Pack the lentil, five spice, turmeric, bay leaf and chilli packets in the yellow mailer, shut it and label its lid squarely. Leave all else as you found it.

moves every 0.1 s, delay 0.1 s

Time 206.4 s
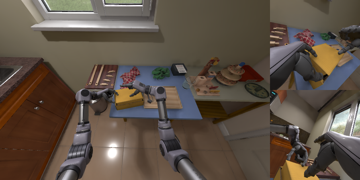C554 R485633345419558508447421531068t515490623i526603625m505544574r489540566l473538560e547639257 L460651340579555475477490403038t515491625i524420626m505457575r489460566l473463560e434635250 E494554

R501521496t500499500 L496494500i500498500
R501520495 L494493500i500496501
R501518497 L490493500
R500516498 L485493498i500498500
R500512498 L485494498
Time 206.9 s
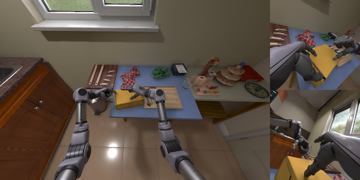C554 R485643343419558508447421531067t515491624i526603625m505544574r489540566l473538560e548641255 L455648339579556475477490403040t515492624i524416626m505457575r489460566l473463560e430634250 E494554

R500508498 L488495498
R500498499t501497499
R500489500
R499482500 L500500500
R500480500t500501500
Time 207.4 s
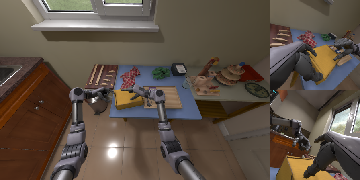C554 R485640343419558508447421531070t515488623i526603625m505544574r489540566l473538560e547641254 L453647339579556475477490403040t515492624i524416626m505457575r489460566l473463560e428633250 E494554

R500487500
hold
hold
hold
R511501501500505499500t500507501i500497500 L501501501503503501500
R524503502499510498500t499511501i499494500 L503501503507506503500
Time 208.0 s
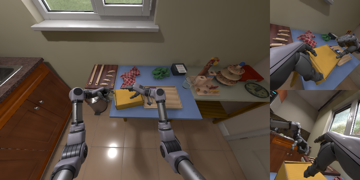C554 R485637343419558508447421532068t515490623i526603625m505544574r489540566l473538560e548641254 L453647339579556475476490403040t515492624i524416626m505457575r489460566l473463560e428633250 E494554

R540505501498516497500t499513501i499491500 L505501504511510505500
R550504500497520497500t500512500i499491500 L506501506514512506500
R554504499497522497500t500511500i499490500 L505501506516513506500
R555503499497524497500t500506500i499490500 L504500506516514506500
R555503499497525497500t500506500i499489500 L504500505516515506500
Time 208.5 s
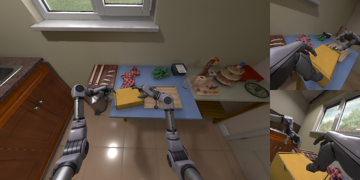C554 R509639344429563531457426551043t515508624i524588626m505544574r489540566l473538560e560650239 L455648342568568475458508410040t515492624i524416626m505457575r489460566l473463560e430628255 E494554

R555503500497524497500t500506500i500497500r500500499 L504500506516515506500
R554503501497523497500t501500500r500501500 L504501505515514506500
R555503501497524496500t500501500i500498500r500501500 L504500505516514506500
R555504501497524496500t500501500i500494500r500500499 L504500505516514506500
R554504501497523496500t500508499i499488499m500500497r500500497l500500498 L503500505515514506500
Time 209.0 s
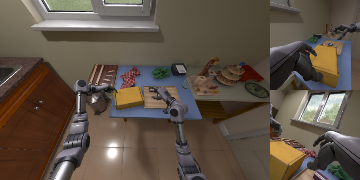C554 R538640345451569553478431569036t515512624i524582626m505544574r489541566l473538560e571653227 L456648345554582480434526429040t515492624i524416626m505457575r489460566l473463560e432622261 E494554

R554504501497523496500t500501500i500499500m500499500r500499500l500499500 L504501505515514506500
R555504501497524495500m500500501l500500501 L504500505516514506500
R555505501496524495500r500500502l500500501 L504501505516514507500
R555505501496525495500 L504501505516514507500
R555505502496525494500 L505502506515515506500
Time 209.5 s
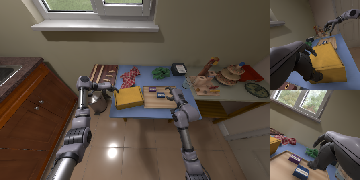C554 R570643346483575563506437577033t515514624i523579626m505544575r489540566l473537560e579652222 L458649348539592494415534460040t515492624i524416626m505457575r489460566l473463560e435617266 E494554

R555505502496526494500 L504502506515514506500
R554505504496526494500 L502501505513512505500
R554506504497527495500 L502501503509508504500
R554506504497527495500 L501500502504504502500
R555506504498526495500
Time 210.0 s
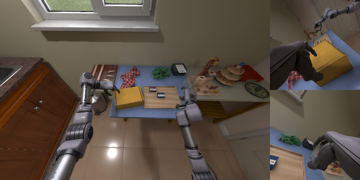C554 R599645347518579558535439571033t515514624i523579626m505544575r489540566l473537560e585650225 L459650350532595506407532482040t515492624i524416626m505457575r489460566l473463560e438612269 E494554

R556506505498526495500
R555507505498525495500 L500500500500500500500
R555507503498525495500
R554507502498524495500
R545505500498520495500
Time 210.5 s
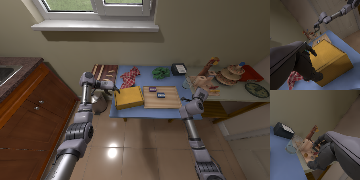C554 R629648349546578542557437553033t515514624i523579626m505544575r489540566l473537560e590645236 L459650351532595506407532483040t515492624i524416626m505457575r489460566l473463560e438612269 E494554

R533504499499514496500
R518503499499508498500
hold
hold
hold
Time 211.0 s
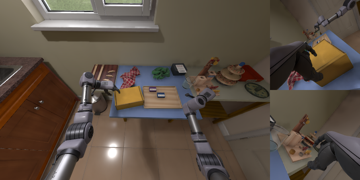C554 R638649348554577535562436546033t515514624i523579626m505544575r489540566l473537560e591643240 L459650351532595506407532483040t515492624i524416626m505457575r489460566l473463560e438612269 E494554

R500500500 B500497504
B499488515
L501500500 B498476532
B498463547
B498453560
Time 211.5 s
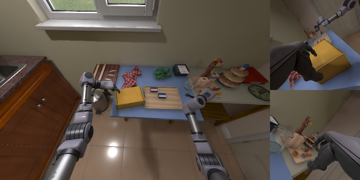C554 R638649348554577535562436546033t515514624i523579626m505544575r489540566l473537560e593643242 L459650351532595506407532483040t515492624i524416626m505457575r489460566l473463560e439612268 E494554

B498447567
B498444572
B498445571
B498449566
B498456557
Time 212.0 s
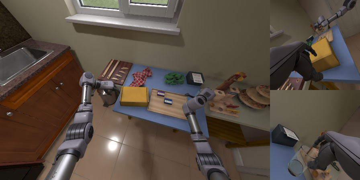C554 R638649348554577534562436546033t515514624i523579626m505544575r489540566l473537560e592643242 L459650350532595506407532483040t515492624i524416626m505457575r489460566l473463560e438612267 E494554

B499466544
B499479528
B500491512
hold
hold
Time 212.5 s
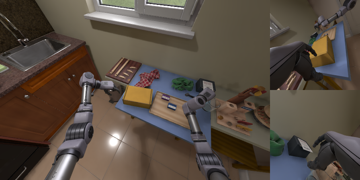C554 R638649348554577534562436546033t515514624i523579626m505544575r489540566l473537560e591643240 L459650350532595506407532483040t515492624i524416626m505457575r489460566l473463560e438612269 E494554

hold
hold
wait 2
Lt501500500i500499500
Lt519490501i501489499m500500507r500501502
Lt545467492i503471493m500486535r500500519l500500507
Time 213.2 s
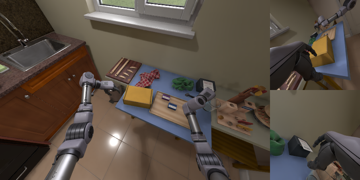C554 R638649348554577535562436546033t515514624i523579626m505544575r489540566l473537560e591643240 L459650351532595506407532483040t519490625i524413626m505457576r489460566l473463560e438612269 E494554

Lt554443475i505457483m500441550r498470550l499490530
Lt534428458i505456476m500398523r493418544l491453543
Lt495432457i503473483m500409496r491398511l483419520
Lt483457472i501490492m500448480r493423483l485429498
Li501494493m500485489
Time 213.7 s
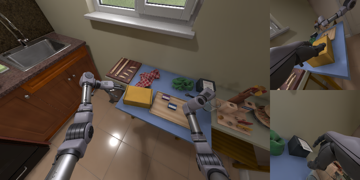C554 R638649348554577535562436546033t515514624i523579626m505544575r489540566l473537560e591643240 L459650351532595506407532483032t568407581i530362603m505358612r482373612l461402602e438612269 E494554

Lt493495497m500494494r499492492
R502501501t500503500i500498500 Lt497498499m500495495r500497496l499495496
R509504503t500506500i500495500 Li500498498
R518507506499500500500 Lr500497497l499497497
R528512510t500505500i500495500 Lt501500500
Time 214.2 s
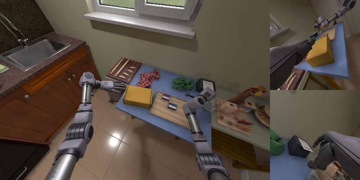C554 R642651349554577534562436546026t515518624i523575626m505544575r489540566l473537560e593642241 L459650350532595506407532483029t556396574i530357597m505347602r480356599l456379587e438612269 E494554

R534515514499500500500t500504500i500495500
R534514517t500504500i500495500 Lt499500500r500499498
R529510519499500500500t500504500i500495500 Lt497499500r500500499
R521506519t500504500i500495500 Lt496499500r500501500
R516503519t500504500i500495500 Lt496499500r500501501
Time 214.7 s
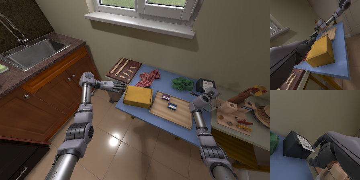C554 R656656357554578533562437547018t515523625i522569626m505544575r489540566l473537560e596634252 L459650350532595506407532483029t556396574i530357597m505347602r480355597l456378585e438612269 E494554

R510502514t500505500i500495500 Lt501500500
R506500509t500505500i500495500
R502500504t500505500i500495500
Rt500505500i500494500
Rt500504500i500494500
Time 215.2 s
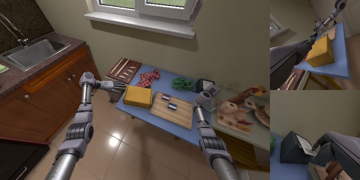C554 R660657362554578533562437547007t515530625i522561626m505544575r489540566l473537560e595630257 L459650351532595506407532483029t556396574i530357597m505347602r480356598l456378585e438612269 E494554

Rt500505500i500494500
Rt499505500i499494500
Rt500503500i500499500
Rt500504498i499494497m500500499
Rt501509497i499491496m500500497r500500497l500500498
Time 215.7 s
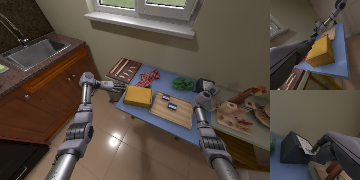C554 R660657362554578533562437547001t515534625i521556626m505544575r489540566l473537560e595630257 L459650351532595506407532483029t556396574i530357597m505347602r480356598l456378585e438612269 E494554

Rt502512496i499487495
Rm500500497r500500497l500500497
R499499497m500500497r500500497
R497497495i499488495m500500497r500500497l500500498
R494493491t501507498i499487495m500500497l500500498
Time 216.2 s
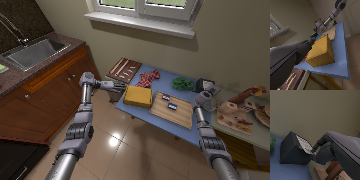C554 R660656362554577533561437547000t516539623i521555626m505544570r489540562l473537557e595631256 L459650351532595506407532483029t556396574i530357597m505347602r480356598l456378585e438612269 E494554

R491487486i499486494m500500497r500500497l500500498
R488479483t500504498i499488495m500500497l500500498
R487471484i499492497m500500497r500501497l500501498
R482466486t501507498m500500497l500501498
R475466487m500500497r500501498l500501498
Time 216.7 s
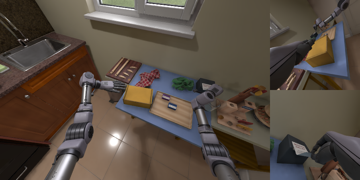C554 R654645355554577533562437547000t515539623i521549624m505544566r488541558l473538553e598635247 L459650351532595506407532483029t556396574i530357597m505347602r480356598l456378585e438612269 E494554

R466466487500499500500m500501498r500501499l500501498
R459467489500497500500t501507498i499493497r500501499
R455470490501492499500i499492497m500501499r500501499l500501499
R453475491501486499500t501507498l500501499
R451482492501482499500
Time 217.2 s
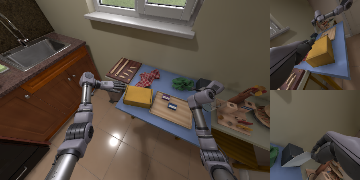C554 R635629349552577538557436552000t515540623i521549624m505545563r488542556l472539551e595640242 L459650351532595506407532483029t556396574i530357597m505347602r480356598l456378585e438612269 E494554

R449487495501480500500t502509498
R447491498502479500500
R446494501502478499500
R446497501502478499500t502509497i499491496
R446498502502479500500
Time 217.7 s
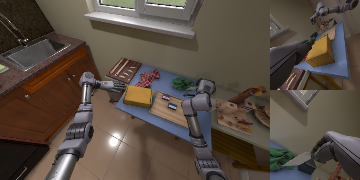C554 R605623348534575557532434568000t515540624i521550625m505545562r488543556l472540550e586647235 L459650350532595505407532483029t556396574i530357597m505347602r480356598l456378585e438612269 E494554

R446499502501479500500
R446498503501478500500
R447498503502478501500
R447498502502479501500
R446498502502478501500
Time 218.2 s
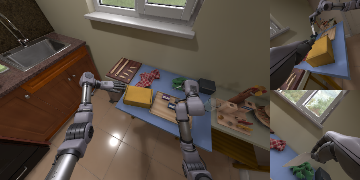C554 R579622349513573567508432573000t515540624i521550625m505545562r488543556l472540550e570651233 L459650351532595506407532483029t556396574i530357597m505347602r480356598l456378585e438612269 E494554

R447498503501478501500
R448498504501478500500
R447499504501478500500
R446499504502478500500
R451499504502480500500
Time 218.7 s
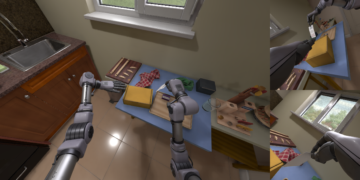C554 R548621350485572568477431568000t515540624i521550625m505545562r488543556l472540550e556651236 L459650350532595506407532483029t556396574i530357597m505347602r480356598l456378585e438612269 E494554

R469499503501488500500
R489499502500495501500
Rt501507497i499492497
Rt501504499i499496499m500500501r500500501l500500501
Rt501503499i500497499m500499502r500500502l500500502
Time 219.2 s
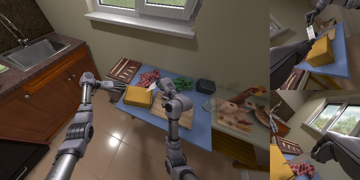C554 R540621350477571566470430565000t514540624i521549625m505545562r488543556l472540550e553650238 L459650351532595506407532483029t556396574i530357597m505347602r480356598l456378585e438612269 E494554

Rm500499503l500499502
R487500501500495500500r500499502l500499502
R467501503501487500500m500500502
R451500504501481500500i500496499
R446499504502480500500t502505498i500495498
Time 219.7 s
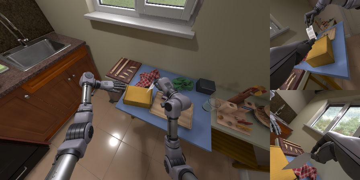C554 R530622351470571564463430560000t514540624i521550625m505544566r488542558l473539553e549648241 L459650350532595506407532483029t556396574i530357597m505347602r480356598l456378585e438612269 E494554

R453499502502482500500t502506498i500494498m500500499
R464499501501486500500t502508497i500493497m500500498r500501499l500501499
R478498500501491500500t502509497r500501498l500501498
R491499500t502510497i499491497m500501498
Rt502506498i500495498
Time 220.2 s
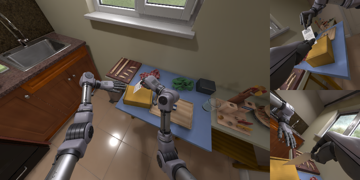C554 R511621352455569556449428548000t515540624i521549625m505544564r488542557l472540552e542645245 L459650351532595506407532483029t556396574i530357597m505347602r480356598l456378585e438612269 E494554

Rt502503499i500497499m500500501
Rr500499502l500499501
R501505500497499501500t502506498m500499502l500499502 L500501500
R503513500493499502500i500500499m500500502 L502503499
R504520500491499502500 L504506499500499500500
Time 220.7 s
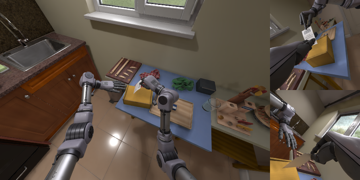C554 R512623351454571553450430551000t514538624i520548625m505544566r488542558l473539553e544645245 L459651350532595506407532483029t556396574i530357597m505347602r480356598l456378585e438613269 E494554

R504523499493500501500 L505508498
R505523499496500501500 L504510498500498500500
R506521499 L504510498
R507519499t501506499i500498499r500500501 L505510498500498500500
R507516500t501508499i500495499 L506510498
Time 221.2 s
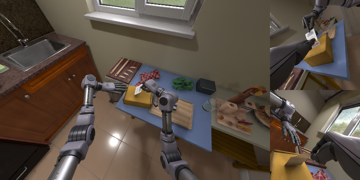C554 R514633351452574547450433555000t514538624i520548625m505545566r488542558l473539553e549648243 L461655350532595506407532481029t556396574i530357597m505347602r480356598l456378585e440616267 E494554

R508516499 L506510498500499500500
R508515499 L506509498501499500500
R507512499t502505499i500494498 L505508498501498500500
R506509499 L503507499
R504506499 L501504500
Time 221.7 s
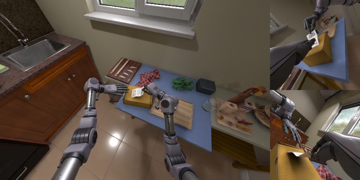C554 R518641350452574548450433555000t514539625i521549625m505545567r488542559l473539553e554649240 L464659349531595508408532478029t556396574i530357597m505347602r480356598l456378585e441620264 E494554

hold
hold
R499500500
R498501500500501500500 L503501499
R498502499500503500500 L506503499
